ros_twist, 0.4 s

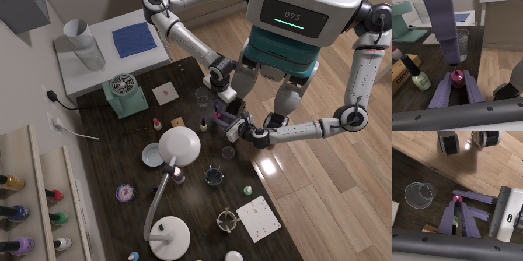R 392 -134 96, 0 0 -100, 34 94 0, 16. L 390 -137 18, -29 -82 -50, -94 33 0, 31. Base. Camera 859 44 994, -34 -22 -91, -46 89 -4

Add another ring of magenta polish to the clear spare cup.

right_twist: {linear: {x: -0.001, y: 0.000, z: -0.016}, angular: {x: 0.00, y: 0.00, z: 0.00}}
right_gripper: {position: 0.010}
left_twist: {linear: {x: 0.000, y: 0.000, z: 0.000}, angular: {x: 0.00, y: 0.00, z: 0.00}}
left_gripper: {position: 0.026}
cmd_vel: {linear: {x: 0.000, y: 0.000}, angular: {z: 0.000}}
